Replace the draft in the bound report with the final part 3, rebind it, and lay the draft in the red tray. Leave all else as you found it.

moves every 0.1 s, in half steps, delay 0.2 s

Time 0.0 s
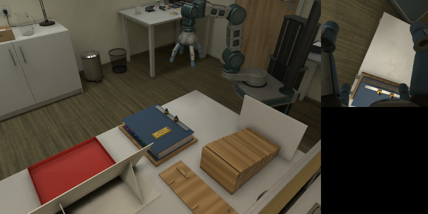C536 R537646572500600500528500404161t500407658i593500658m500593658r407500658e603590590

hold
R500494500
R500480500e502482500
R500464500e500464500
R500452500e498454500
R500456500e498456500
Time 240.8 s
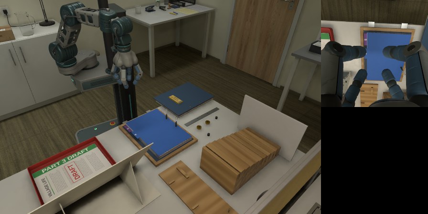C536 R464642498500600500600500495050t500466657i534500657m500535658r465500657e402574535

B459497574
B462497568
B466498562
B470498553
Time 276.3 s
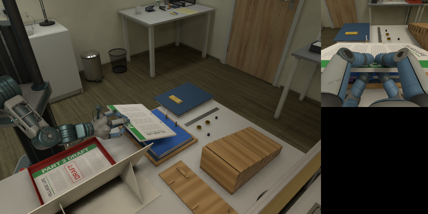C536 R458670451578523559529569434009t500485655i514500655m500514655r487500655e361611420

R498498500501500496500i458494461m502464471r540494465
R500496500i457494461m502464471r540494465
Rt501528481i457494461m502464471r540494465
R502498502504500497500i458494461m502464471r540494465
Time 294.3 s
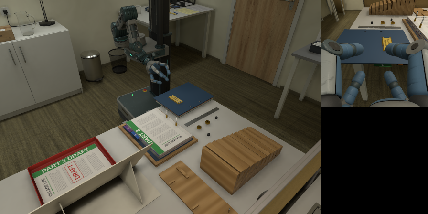C536 R504690592561526426433568469064t500459658i541500658m500541657r459500657e448605656

hold
hold
R500500500
hold
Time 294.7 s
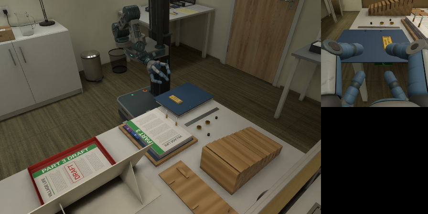C536 R504690592560526425433568470064t500459658i541500658m500541657r459500657e450604655

hold
R503508495498500498500
R509520492493500493500
R516536487486500489500
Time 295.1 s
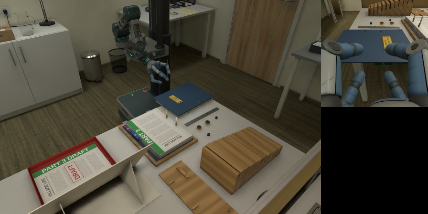C536 R504690592560526425434568470064t500459658i541500658m500541657r459500657e450604655

R519550484479500484500
R523560481476500482500
R524562479476498480500
R526552479476498480500
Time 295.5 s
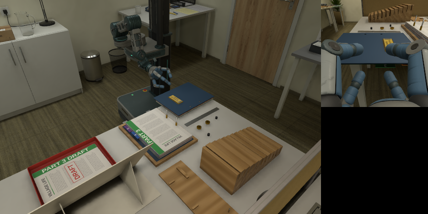C536 R507698589562511422440570462064t500459658i541500658m500541657r459500657e451619652

R521542480476500482500
R524530477479500484500
R523520473483500487500
R525508471490500492500
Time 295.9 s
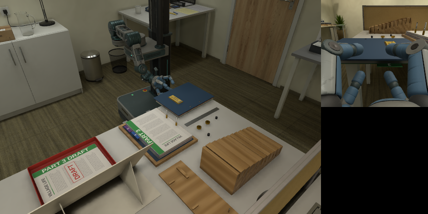C536 R512708584562490422449570450064t500459658i541500658m500541657r459500657e449648654

R526504466495500495500
R528500466
R526500468
R523498473
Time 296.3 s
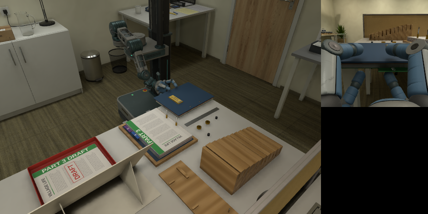C536 R518710577561481423453569445064t500459658i541500658m500541657r459500657e452660652

R516500479
R509498486500500500500
R507498493
R501498496
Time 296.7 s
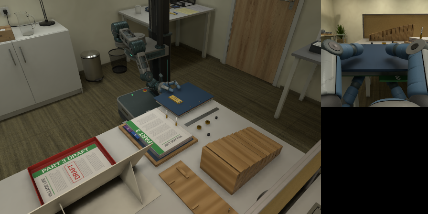C536 R522709572561481423453569445064t500459658i541500658m500541657r459500657e456660647

hold
hold
Rt500505500i494500500m500495500r505500500
hold
Rt500505500r505500500
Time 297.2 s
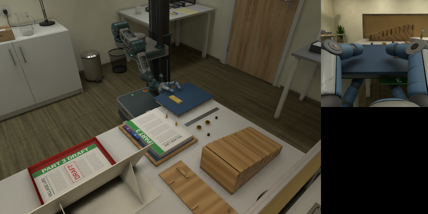C536 R523709572561481423453570445062t500460658i541500658m500541657r459500657e457660646

Rt500505500i494500500m500495500r505500500
Rt500505500i494500500m500495500r505500500
Rt500505500r505500500
Rt500505500i494500500m500495500r505500500
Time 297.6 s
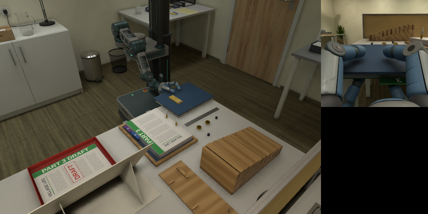C536 R523709572561481423453570445051t500466658i534500658m500535657r465500657e457660646

Rt500505500i494500500m500495500r499500500
Rt500505500i494500500m500501500r499500500
Rt500505500i494500500m500501500
Rt500505500i494500500
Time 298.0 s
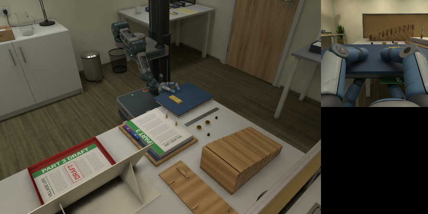C536 R523709572561481423453570445041t500472658i528500658m500532658r467500658e457660646

Rt500506500i500500499
Rt500506497i489500495m500489496r511500496
Rt500518490i470500483m500469485r531500485
Rt500528481i457500469m500455471r545500472
Rt500528482i457500469m500455471r545500472
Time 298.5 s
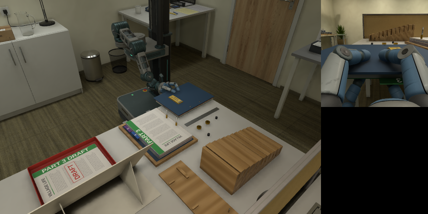C536 R523709572561481423454570445037t500477658i524500657m500532657r467500657e457660646

R498500500t500528481i457500466m500454469r545500470
Rt500529481i456500465m500453468r546500468
hold
hold
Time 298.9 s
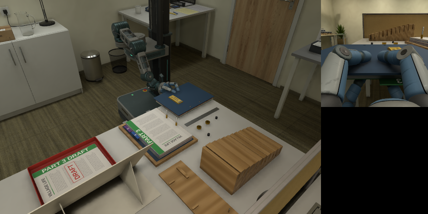C536 R523709571561481423453570446032t500479656i521500656m500530656r470500656e457660646

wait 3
R498498502
hold
hold
R498498500
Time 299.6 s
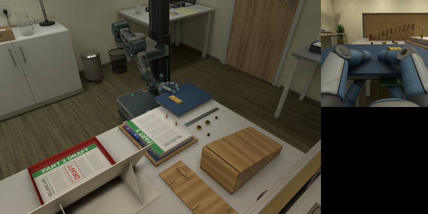C536 R523709571561482423453570446032t500479656i521500656m500530656r470500656e458659646

hold
hold
hold
R498496500
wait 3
R498494500
R498492500
R498488500
R498484502
R502480502
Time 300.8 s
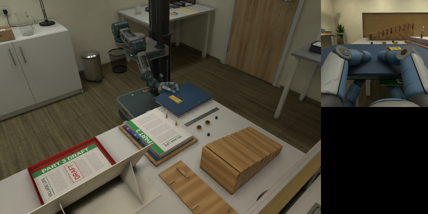C536 R523709571562482423453570446032t500479656i521500656m500530656r470500656e457659646

R502478502
R502474500i456501464r546501468
R502470502i456501464r546501468
R502462502496500499500i456501464r546501468
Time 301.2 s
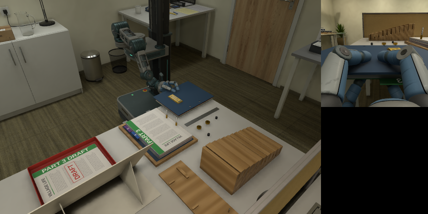C536 R523707571562483423453570446032t500479656i521500656m500530656r470500656e457656646

R502456502498500498500i456501464r546501468
R500444502500500500500i456501464r546501468
R498436502500500500500i456501464r546501468
R497430505500500502500i456501464r546501468
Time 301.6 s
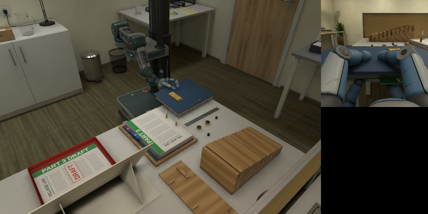C536 R522701572562486423451570448032t500479656i521500656m500530656r470500656e458645644

R497434507502500502500i456501464r546502468
R499444504500500500500i456501464r546502468
R501458504500500498500i456502464r546502468e504462511
R500474502i456502464r546502468
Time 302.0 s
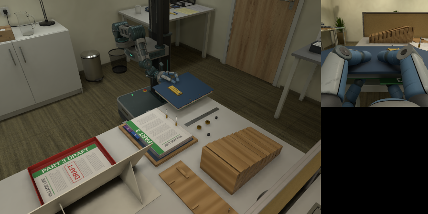C536 R521690573563492422448570451032t500479656i521500656m500530656r470500656e458631644

R502484502495500497500i456502464r546502468
Ri456502464r546502468
R500494500i456502464r546502468
R500494502493500493500i456502464r546502468
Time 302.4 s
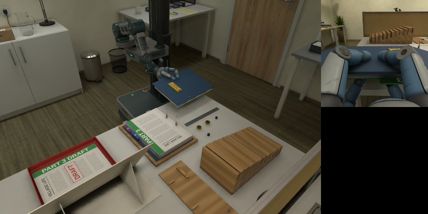C536 R521685573563495422448571453032t500479656i521500656m500530656r470500656e458625646

Ri456502464r546502468
Ri456502464r546502468
Ri456502464r546502468
Ri456502464r546502468
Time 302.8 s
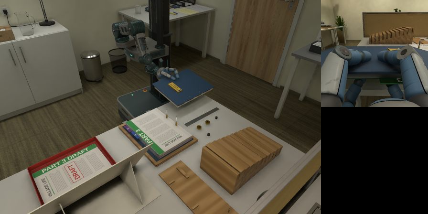C536 R521685573563493422448571452032t500479656i521500656m500530656r470500656e458626646

R503492504i456502464r546502468
R505490503i456502464m499453467r546502468
R505490503i456502464m499453467r546502468
Ri456502464m499453467r546502468
Ri456502464m499453467r546502468
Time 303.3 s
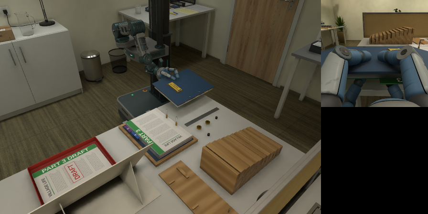C536 R522685573563493423448571452032t500479656i521500656m500530656r470500656e458625646

R500492502493500495500i455502464m499453467r546502468
R502492502i456502464m499453467r546502468
R502488502i456502464m499453467r546502468
R504478501i455502464r546502469
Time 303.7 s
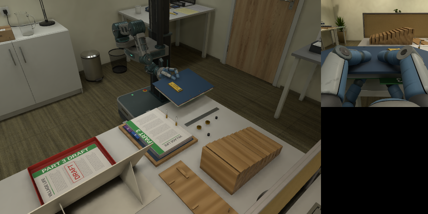C536 R522685573563493423448571451032t500479656i521500657m500530656r470500656e458625646

R505464503493498495500i455502464m499453467r546502468
R507444503493496495500i455502464r546502469
R509426504495494497500i455502464r546502469
R515408503498492498500i455502464r546502469
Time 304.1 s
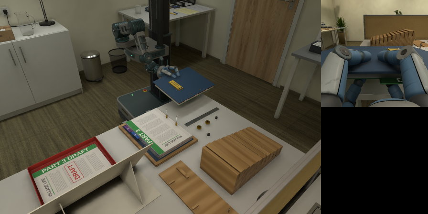C536 R522681573564492423449570451032t500479656i521500657m500530656r470500656e457624647

R517400505498490498500i455502464r546502469
R520394506498486498500i455502464r546502469
R522392508498484498500t500528482i455502464r546502469
R522394510498482498500i455502464m499453467r546502469
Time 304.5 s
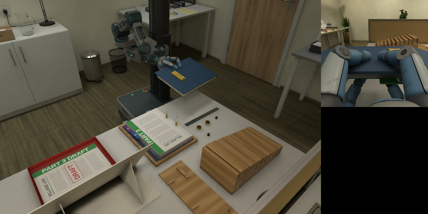C536 R525664574568495427451571449032t500479656i521500657m500530656r470500656e452611652

R523396512498480498500i455502464m499453467r546503469
R525402513498478500500i455502464m499453467r546503469
R525410515498476500500i455502464m499453467r546503469
R521426516498476500500i455502464m499453467r546503469
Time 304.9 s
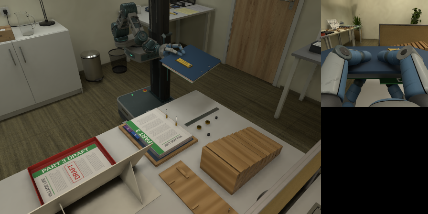C536 R530644576578499437456571445032t500479656i521500657m500530656r470500656e445601659

R517446513498480498500i455502464m499453467r546503469
R510464510498486498500i455502464m499453467r546503469
R505480507497492496500i455502464m499453467r546503469
R501488504i455502464m499453467r546503469
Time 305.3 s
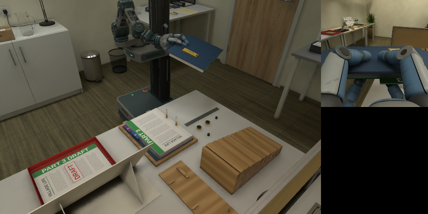C536 R535631579586503449462570439032t500479656i521500657m500530656r470500656e441596661

Ri455503464m499453467r546503469
Ri455503464m499453467r546503469
Ri455503464m499453467r546503469
Ri455503464m499453467r546503469
R500494502i455503464m499453467r546503469
R498494502i455503464m499453467r546503469 B500500501
Ri455503464m499453467r546503469 B503500502
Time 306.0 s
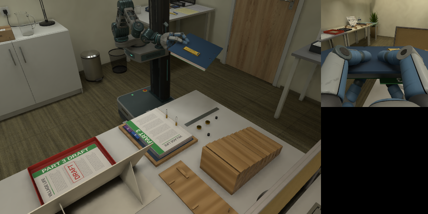C536 R535630580587503451463570439032t500479656i521500657m500530656r470500656e440596660

Ri455503464m499453467r546503469 B507500503
Ri455503464m499453467r546503469 B512500505
Ri455503464m499453467r546503469 B516500506
Ri455503464m499453467r546503469 B520500508
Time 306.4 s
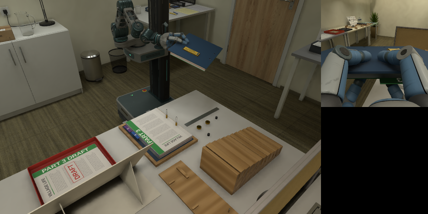C536 R534630579588503452464570439032t500479656i521500657m500530656r470500656e440596659

Ri455503464m499453467r546503469 B523500510
Ri455503463m499453467r546503469 B527500512
Ri455503463m499453467r546503469 B532500513
Ri455503463m499453467r546503469 B536501514
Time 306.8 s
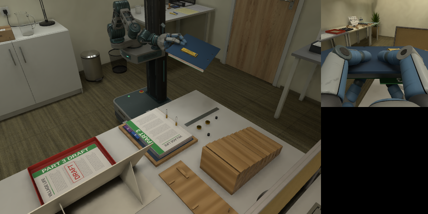C536 R531630576589503454465570438032t500479656i521500657m500530656r470500656e434596654

Ri455503463m499453467r546503469 B539501515
Ri455503463m499453467r546503469 B542501515
Ri455503463m499453467r546503469 B545501516
R498494500498500492500i455503463m499453467r546503469 B549501518
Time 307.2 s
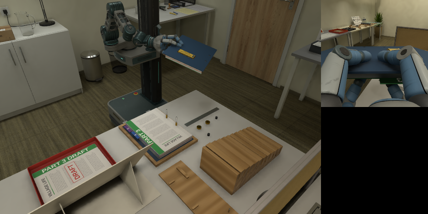C536 R525630570591504458468570436032t500479656i521500657m500530656r470500656e426596645

Ri455503463m499453467r546503469 B552501519
Ri455503464m499453467r546503469 B555501520
Ri455503464m499453467r546503469 B558501522
Ri455503464m499453467r546503469 B561501523
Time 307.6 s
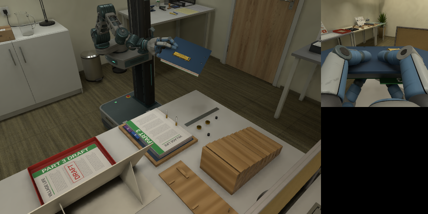C536 R516630561593503463472571435032t500479656i521500657m500530656r470500656e414596630

R500492502497500494500i455503464m499453467r546503469 B563501524
Ri455503464m499453467r546503469 B565502525
Ri455503464m499453467r546503469 B567502526
Ri455503464m499453467r546503469 B569502526
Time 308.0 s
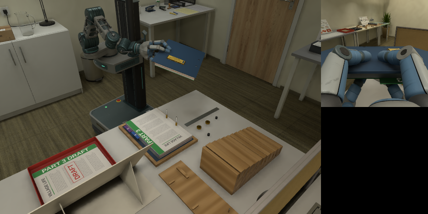C536 R507630550595503470477571433032t500479656i521500657m500530656r470500656e400596612

Ri455503463m499453467r546503469 B570502525
R496494501i455503463m499453467r546503469 B572502527
Ri455503463m499453467r546503469 B573502527
Rt500527483i455503463m499453467r546503469 B574502528
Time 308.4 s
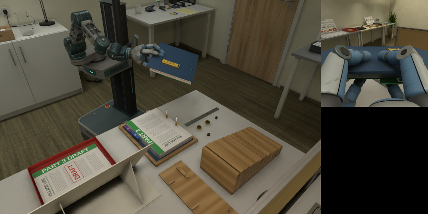C536 R498630536597503478482571431032t500479656i521500657m500530656r470500656e386596590

Ri455503463m499453467r546503469 B575502528
Ri455503463m499453467r546503469 B576502528
Ri455503463m499453467r546503469 B576502528
Ri455503463m499453467r546503469 B575502529
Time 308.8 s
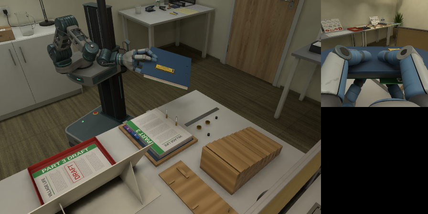C536 R489630521599503486488571430032t500479656i521500657m500530656r470500656e373596565

Ri455503463m499453467r546503469 B575502529
Ri455503463m499453467r546503469 B575502528
Ri455503463m499453467r546503469 B575502528
Ri455503463m499453467r546503469 B574502528
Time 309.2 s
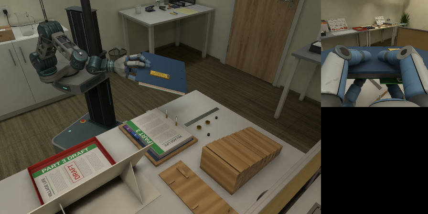C536 R481630505600503495494571429032t500479656i521500657m500530656r470500656e362596539

Ri455503463m499453467r546503469 B573502528
Ri455503463m499453467r546503469 B571502527
Ri455503463m499453467r546503469 B570502526
Ri455503463m499453467r546503469 B568502525
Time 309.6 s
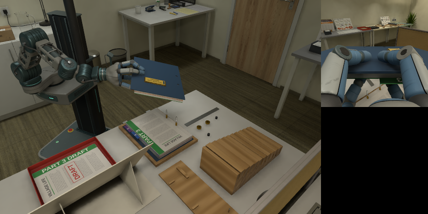C536 R475630489600503504500571429032t500479656i521500657m500530656r470500656e353596512

Ri455503463m499453467r546503469 B567502525
Ri455503463m499453467r546504469 B565502524
Ri455503463m499453467r546504469 B562502523
Ri455503463m499453467r546504469 B559502521
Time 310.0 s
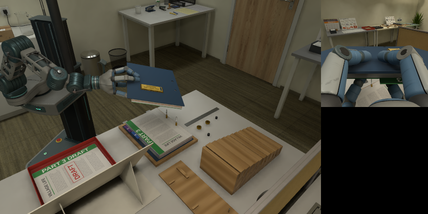C536 R471630473599503512506571429032t500479656i521500657m500530656r470500656e348596486

Ri455503463m499453467r546504469 B557501520
Ri455503463m499453467r546504469 B554501519
Ri455503463m499453467r546504469 B551501519
Ri455503463m499453467r546504469 B548501519
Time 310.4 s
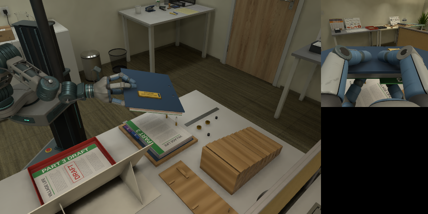C536 R468630459598503518511571430032t500479656i521500657m500530656r470500656e344596464

R498494502i455503463m499453467r546504469 B544501517
Ri455503463m499453467r546504469 B541501515
Ri455503463m499453467r546504469 B538501513
Ri455503463m499453467r546504469 B534501512
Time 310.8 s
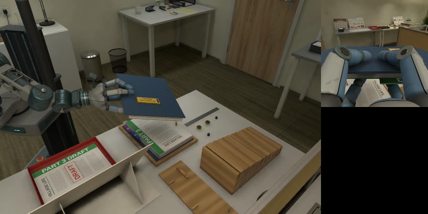C536 R467630448597503524515571431032t500479656i521500657m500530656r470500656e343596445

Ri455503463m499453467r546504469 B530501511
Ri455503463m499453467r546504469 B526501509
Ri455503463m499453466r546504469 B523501507
Ri455503463m499453466r546504469 B519500505
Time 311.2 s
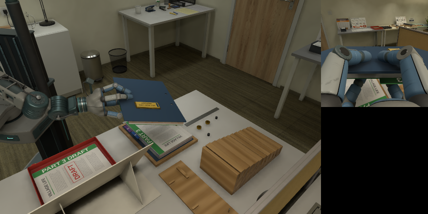C536 R466630441596503528518571431032t500479656i521500657m500530656r470500656e342596432

Ri455503463m499453466r546504469 B514500503
Ri455504463m499453467r546504469 B510500503
Ri455504463m499453467r546504469 B506500504
Ri455504463m499453467r546504469
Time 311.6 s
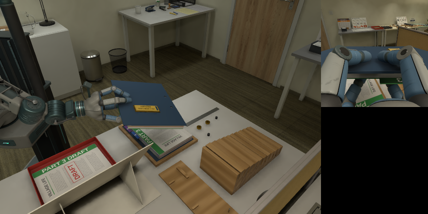C536 R465630435596503529518571432032t500479656i521500657m500530656r470500656e342596424

Ri455504463m499453467r546504469
R498492502i455504463m499453467r546504469
Ri455504463m499453467r546504469
Ri455504463m499453467r546504469
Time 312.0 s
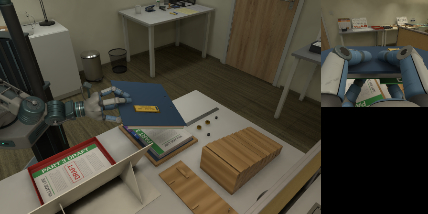C536 R465630435596503529519571432032t500479656i521500657m500530656r470500656e342596423

Ri455504463m499453467r546504469
Ri455504463m499453467r546504469
Ri455504463m499453467r546504469
Rt500527484i455504463m499453467r546504469
Ri455504463m499453467r546504469
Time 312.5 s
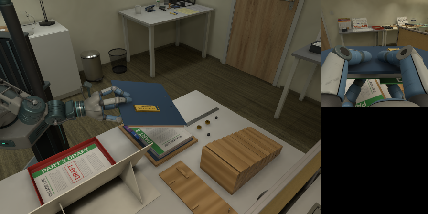C536 R466630436595503530519571432032t500479656i521500657m500530656r470500656e342596423

R498494500i455504463m499453467r546504469
R496498503501498494500i455504462m499453466r546504469
R493504507501494496500i455504462m499453466r546504469
R489518516501488496500i455504462m499453466r546504469
R483530526502482498500i455504462m499453466r546504469
R478546533500476498500i455504462m499453466r546504469
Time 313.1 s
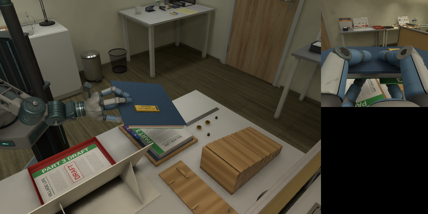C536 R465631436595504531520570432032t500478656i521500657m500530656r470500656e343597423

R475554538498472500500i455504462m499453466r546504469
R477564537498472500500i455504462m499453466r546504469
R480570534500474500500i455504462m499453466r546504469
R487574525500480498500i455504462m499453466r546504469
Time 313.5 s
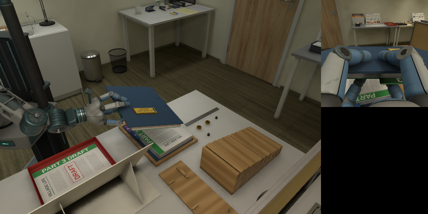C536 R461641443589507546528570435032t500478656i521500657m500530656r470500656e346603419

R491578518500486498500i455504462m499453466r546504469
R494572511500490498500i455504462m499453466r546504469
R496564509500492500500i455504462m499453466r546504469
R497546507i455504462m499453466r546504469
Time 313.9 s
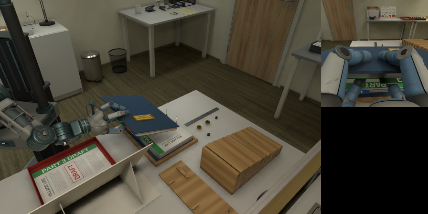C536 R458658449581511558535570437032t500478656i521500657m500530656r470500656e353613415

R497530505504498497500i455504462m499453466r545504469
R497512505503498495500i455504462m499453466r546504469
Ri455504462m499453466r545504469
Ri455504462m499453466r545504469
